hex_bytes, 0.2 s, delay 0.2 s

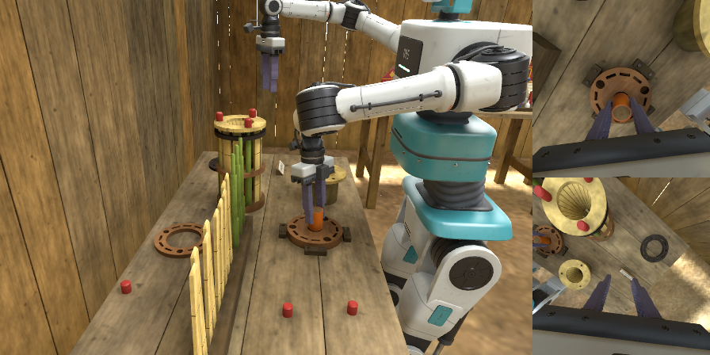R 14 259 1342, 0 100 0, -43 0 90, 48. L 149 547 947, 10 99 -10, 74 -1 67, 39. Base. Camera 608, 1 41 91, 100 -2 0

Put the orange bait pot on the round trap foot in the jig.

800800800800800800A0A80D7FA859800800800BC7800800800
